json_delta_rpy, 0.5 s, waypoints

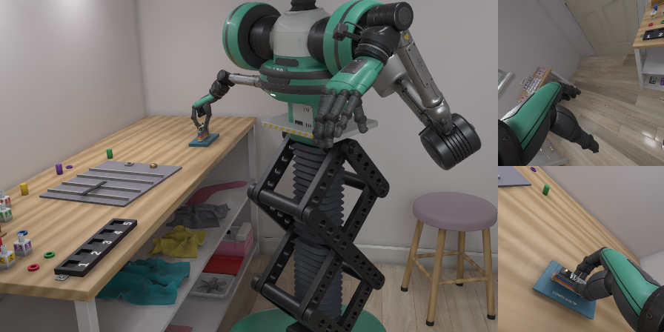R -118 -752 74, 2 -4 -100, 63 -78 4, 9, tips 14 35 125, 23 58 125, 6 59 126, -10 43 56, -22 42 51. L 321 404 333, 0 0 -100, -100 0 0, 96, tips 15 12 123, 21 -106 124, 4 -106 125, -13 -107 122, -28 -104 102. Base. Camera 1012 1027 576, -58 -75 -31, -79 62 -4

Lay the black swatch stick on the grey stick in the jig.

{"right": {"position": {"x": 0.1, "y": -0.1, "z": -2.8}, "grip": 0.00, "thumb": {"thumb_x": 1.9, "thumb_y": 16.5, "thumb_z": -5.2}, "index": {"index_x": -1.6, "index_y": -7.8, "index_z": -2.6}, "middle": {"middle_x": -0.4, "middle_y": -8.6, "middle_z": -3.8}, "ring": {"ring_x": -0.1, "ring_y": 0.3, "ring_z": -0.2}, "little": {"little_x": 0.4, "little_y": 0.0, "little_z": 0.1}}, "left": {"position": {"x": 0.2, "y": 0.1, "z": -0.1}}, "base": {"forward": 0.2, "left": 0.0, "turn_left": 0.0}}
